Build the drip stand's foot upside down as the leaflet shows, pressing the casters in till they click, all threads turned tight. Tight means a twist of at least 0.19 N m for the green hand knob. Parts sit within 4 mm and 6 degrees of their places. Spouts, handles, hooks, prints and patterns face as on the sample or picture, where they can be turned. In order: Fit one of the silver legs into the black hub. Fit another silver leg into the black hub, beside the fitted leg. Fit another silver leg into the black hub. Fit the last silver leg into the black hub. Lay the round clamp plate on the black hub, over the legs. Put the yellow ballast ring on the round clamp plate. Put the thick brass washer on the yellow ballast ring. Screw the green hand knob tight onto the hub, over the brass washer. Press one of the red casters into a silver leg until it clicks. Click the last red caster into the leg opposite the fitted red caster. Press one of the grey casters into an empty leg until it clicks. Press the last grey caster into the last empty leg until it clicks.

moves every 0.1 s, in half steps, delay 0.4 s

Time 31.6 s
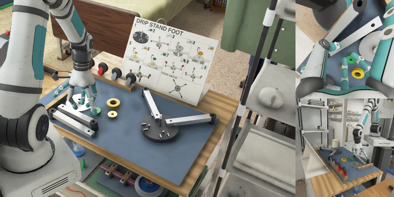C539 R443700495495596474559524577037t500474647i612463629m515522646r485522647l387463629e435563445

R505504485
R503512483501502499500i501500499
R502522487
R500526489501500499500
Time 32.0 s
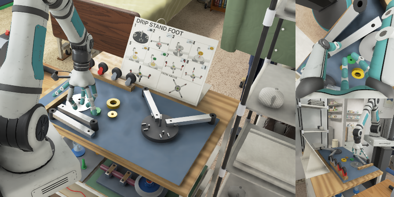C539 R443701494496597474559523577038t500473647i612463630m515522646r485522647l387463629e435562444

R499528490
R499526490
R499524490
R499518493
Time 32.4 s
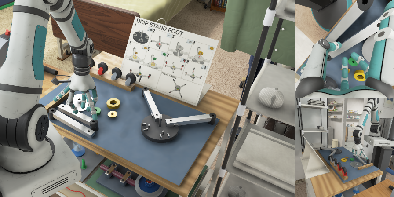C539 R444705492496597475560522577038t500473647i612464630m515522646r485522647l387463629e436563446

R499508496t500502500m500499500r501498500
R500502497t500505500m498496500r503495500
R499500496t500509500m496493500r505493500
R500500497t500511500m494491500r506491500
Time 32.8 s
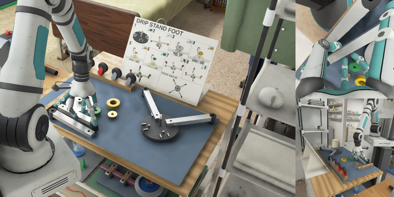C539 R444711490496597475560522577038t500473647i611464631m515522646r485522647l387463629e436565449

Rt500506500m494491500r504495500
Rt500508495i501500499m497496497r504493496l501500501
Rt500523484i498500501m490486488r512483486l503501503
Rt500535472i495501504m484477478r517475477l506502505
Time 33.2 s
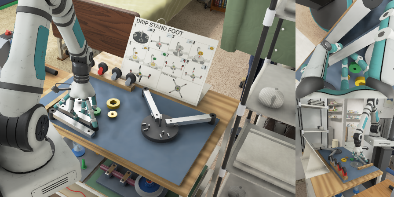C539 R444711490496597475560522577026t500479648i611464631m513517647r488517648l387463629e436566449

Rt500535471i494502505m484475478r517472476l507502506
Rt500535471i495502504m486473479r514471476l506502505
Rt500534473i497501503m487472479r513470477l506502505
Ri498501501m488472479r513469476l506502505
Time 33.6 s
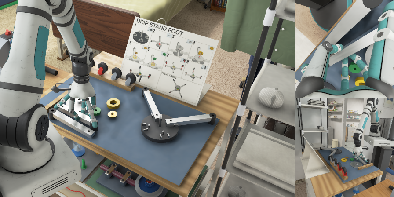C539 R444711490496597475560522577020t500481646i607465634m508516645r493516646l390464631e436566449

R500488497i499500500l506502504
R502476496i498501501m488471479r512468476
R513462491501502501500i495502503m489471479
R530454483503506500500i494502504r511468476l504501502
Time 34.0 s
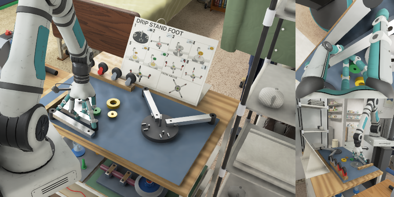C539 R444711490496597475560522577020t500482645i600468640m508516645r493516646l398467638e436566449

R561466465503514500500l505502503
R589482452504520502500
R608494443506524500500m490471479r510468476l505502503
R617496440507526499500
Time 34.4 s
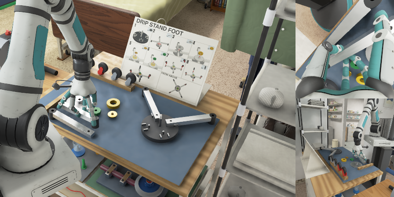C539 R447705489496597476561521576020t500482645i596469642m508516645r493516646l402468641e437562443

R618498436507526499500m491471479
R620498438507526499500r509467477
R620498438507526499500m492470480l501500500
R620498438506526497500
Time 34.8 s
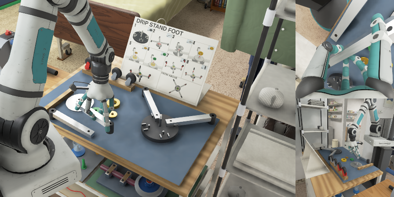C539 R471703476491598482574519564020t500482645i594470644m508516645r493516645l408470644e447559435

R620498438506526497500
R620498438506526497500m493470480r508467477l502501501
R620498438507524496500
R617498438506524495500
